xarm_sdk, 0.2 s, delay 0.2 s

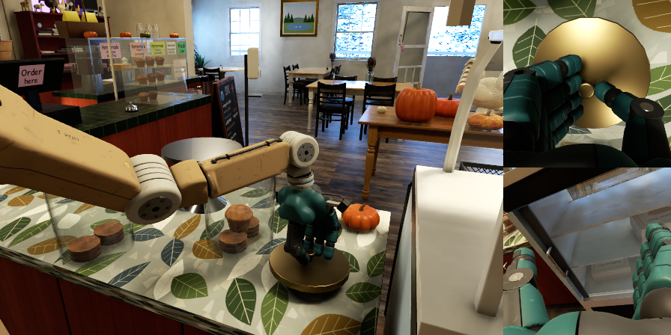R 585 -344 112, 60 78 -17, 71 -62 -34, 156, tips 0 -96 181, 43 93 184, 14 93 184, -14 93 184, -43 93 184. L 647 416 79, 14 -5 -99, -86 -51 -9, 16, tips 0 24 179, 43 -18 183, 14 -18 183, -14 -18 183, -43 -18 183. Camera 253 -210 569, 34 87 -35, 93 -36 0
right.set_servo_cartesian([584.6, -344.2, 112.0, -115.6, -67.6, -13.6])
right.set_gripper_position(850)
right.move_thumb(0.0, -95.8, 180.6)
right.move_index(42.7, 92.9, 183.7)
right.move_middle(14.2, 92.9, 183.7)
right.move_ring(-14.2, 92.9, 183.7)
right.move_little(-42.7, 92.9, 183.7)
left.set_servo_cartesian([646.8, 416.3, 79.4, -174.6, -6.6, -60.0])
left.set_gripper_position(88)
left.move_thumb(0.0, 24.1, 179.1)
left.move_index(42.7, -17.9, 183.0)
left.move_middle(14.2, -18.0, 183.1)
left.move_ring(-14.2, -17.9, 183.0)
left.move_little(-42.7, -17.9, 183.0)

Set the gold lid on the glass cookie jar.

right.set_servo_cartesian([583.9, -344.7, 112.1, -115.7, -67.6, -13.6])
left.set_servo_cartesian([647.9, 423.2, 184.4, -174.5, -7.5, -58.9])
left.set_gripper_position(8)
left.move_thumb(0.0, 3.0, 171.0)
left.move_index(42.7, -9.5, 180.3)
left.move_middle(14.2, -9.6, 180.4)
left.move_ring(-14.2, -9.5, 180.3)
left.move_little(-42.7, -9.5, 180.3)
